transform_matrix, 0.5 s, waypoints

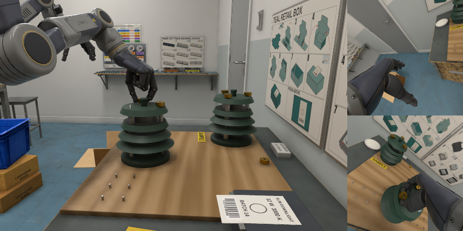R 462 -158 182, 0 0 -100, 71 -70 1, 16, tips 11 30 124, 23 61 125, 6 61 125, -10 43 56, -22 42 51. L 434 273 289, 0 0 -100, -100 0 0, 96, tips 15 12 123, 21 -106 124, 4 -106 125, -13 -107 122, -28 -104 102. Base. Camera 67 -813 321, 60 76 -25, 79 -62 0
right matrix: 0.703 0.711 0.003 0.462 0.711 -0.703 -0.004 -0.158 0.000 0.005 -1.000 0.182; gripper: 0.016; thumb: 0.011 0.030 0.124; index: 0.023 0.061 0.125; middle: 0.006 0.061 0.125; ring: -0.010 0.043 0.056; little: -0.022 0.042 0.051
left matrix: 0.000 -1.000 -0.001 0.434 -1.000 0.000 0.001 0.273 -0.001 0.001 -1.000 0.289; gripper: 0.096; thumb: 0.015 0.012 0.123; index: 0.021 -0.106 0.124; middle: 0.004 -0.106 0.125; ring: -0.013 -0.107 0.122; little: -0.028 -0.104 0.102
base: 0.000 0.000 0.000

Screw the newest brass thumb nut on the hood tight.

right matrix: 0.812 0.583 0.001 0.464 0.583 -0.812 -0.002 -0.156 -0.001 0.003 -1.000 0.179; gripper: 0.001; thumb: 0.025 0.053 0.116; index: 0.021 0.052 0.122; middle: 0.006 0.048 0.120; ring: -0.010 0.043 0.055; little: -0.021 0.042 0.051
left matrix: 0.000 -1.000 -0.001 0.435 -1.000 0.000 0.000 0.274 0.000 0.001 -1.000 0.289
